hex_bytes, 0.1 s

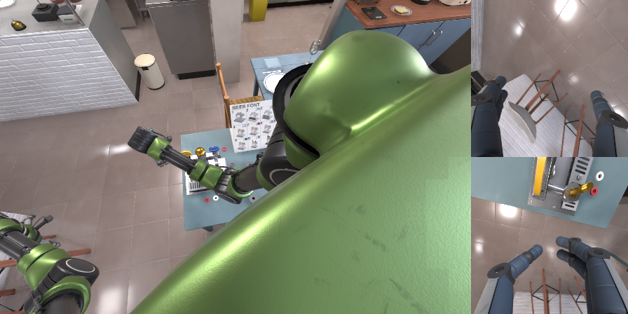R -342 736 361, 3 100 -9, 49 -10 -87, 21, tips 0 -19 146, 12 18 146, -12 18 147. L -780 771 49, -44 88 18, 64 45 -63, 126, tips 0 75 145, 12 -74 147, -12 -74 147. Base. Head -48 63. Camera 1756, 0 89 45, 100 0 0

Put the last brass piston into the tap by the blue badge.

9288407EB80A7E2911D508008008008008008008008008008048007FC800800800000800800800800800800800800800800800800800800
